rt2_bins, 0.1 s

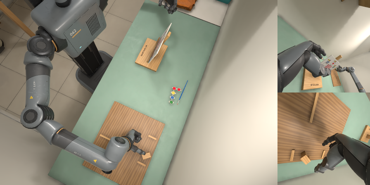R 685 -277 849, 75 14 -65, -64 42 -65, 54, tips 17 -2 124, 28 93 126, 6 44 75, -13 41 66. L 348 396 971, 21 -97 7, -96 -20 19, 50, tips 17 -13 124, 27 -80 125, 6 -79 125, -13 -40 66. Camera 636 -241 1654, -15 21 -97, 79 61 1

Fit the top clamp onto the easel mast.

0 129 129 128 117 127 137 137 128 128 128 128 129 128 128 128 128 128 128 128 128 128 128 128 128 128 123 128 128 128 128 128 128 128 128 128 128 128 128
